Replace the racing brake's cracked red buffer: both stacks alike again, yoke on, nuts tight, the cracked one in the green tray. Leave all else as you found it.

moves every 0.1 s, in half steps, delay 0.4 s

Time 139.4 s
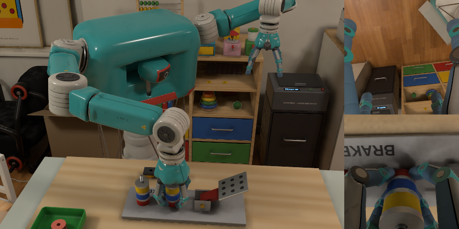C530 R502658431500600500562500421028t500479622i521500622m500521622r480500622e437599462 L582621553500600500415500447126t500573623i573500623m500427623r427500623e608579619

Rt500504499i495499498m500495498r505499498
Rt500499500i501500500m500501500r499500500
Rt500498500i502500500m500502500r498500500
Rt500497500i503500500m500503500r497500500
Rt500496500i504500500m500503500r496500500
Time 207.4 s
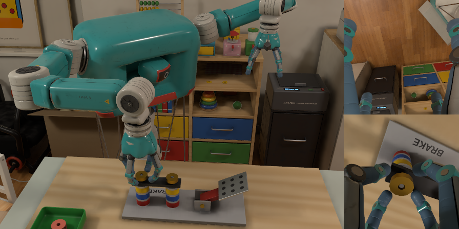C530 R483639432500600500593500464041t500473623i527500623m500527623r473500623e416593460 L582621553500600500415500447126t500573623i573500623m500427623r427500623e608580619

R500498500500390500500e503500499
R499498502500390500500
R499496502500390500500
R499496502500390500500
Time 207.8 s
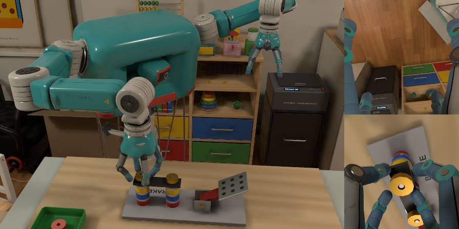C530 R483639433500600500589500545041t500473623i527500623m500527623r473500623e416594460 L582621553500600500415500447126t500573623i573500623m500427623r427500623e608580619

R499496502500392500500t500505500i496500500m500496500r504500500
R499496502500392500500t500506500i495500500r505500500e500498500
R499498502500390500500t500506500m500495500r505500500
R499496502500390500500t500506500i495500500m500495500r505500500
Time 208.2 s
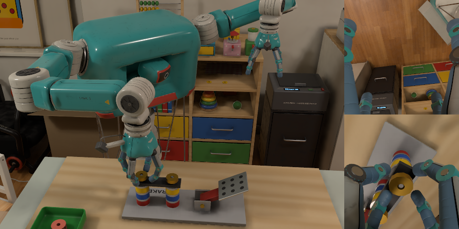C530 R483640432500600500527500596041t500473623i527500623m500527623r473500623e416594460 L582621553500600500415500447126t500573623i573500623m500427623r427500623e608580619

R499498502500398500500t500506500i495500500m500495500r505500500
R499498502500436500500t500501499i495500500m500495500r505500500
Rt500500499i495500500m500498500r501500500
R499498502t500506498i495500498m500495498r506500498
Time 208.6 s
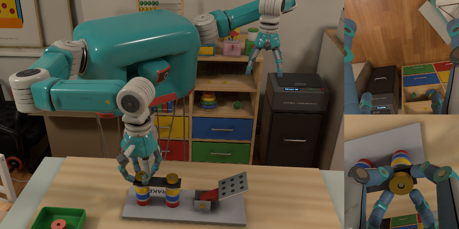C530 R483639433500600500447500585032t500478623i523500623m500523623r477500623e416595460 L582621553500600500415500447126t500573623i573500623m500427623r427500623e608580619

Rt500513495i487500493m500487494r514500493
R499498502500508500500t500519492i479500488m500479489r522500488
R499496502500546500500t500518490i478500487m500478487r523500487e496492502
R499496502500586500500t500517491i479500488m500479488r522500488
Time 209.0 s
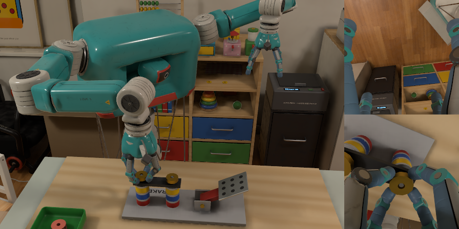C530 R483639432500600500413500550027t500479624i520500624m500520624r480500624e416596460 L582621553500600500415500447126t500573623i573500623m500427623r427500623e608580619

R498496503500606500500
R498496503500610500500
R499496502500610500500e497494501
R499496502498610499500
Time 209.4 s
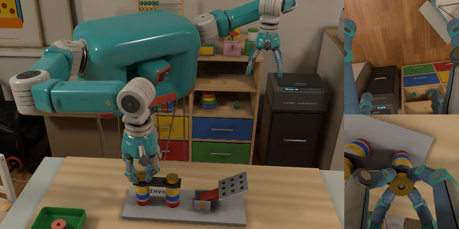C530 R483640432500600500422500562023t500482623i518500622m500518623r482500623e416595460 L582621553500600500415500447126t500573623i573500623m500427623r427500623e608579619

R499496502499610502500
R499496502500608500500
R499496502500608500500e500496500
R499496502500610500500
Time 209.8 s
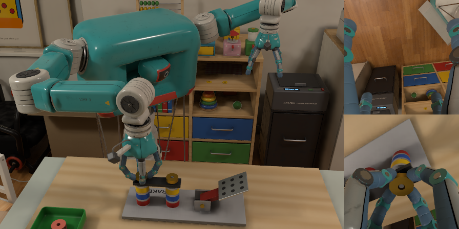C530 R483640432500600500491500600023t500482623i518500622m500518622r482500623e416594460 L582621553500600500415500448126t500573623i573500623m500427623r427500623e608580619

R499496502500610500500
R499496502500610500500e500490500
R499496502500610500500
R499496502500610500500
